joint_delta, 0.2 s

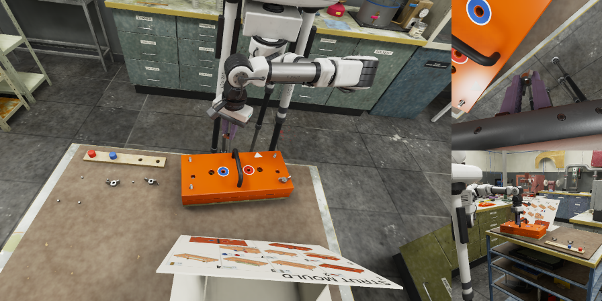R joints -48 110 75 126 65 90 -52, 581 -122 134, 0 0 -100, -47 -88 0, 16. Torso joints 627. Base. Camera 1095 -160 649, -65 5 -76, -4 99 10

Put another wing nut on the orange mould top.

R500500499501500500499485 B508537501
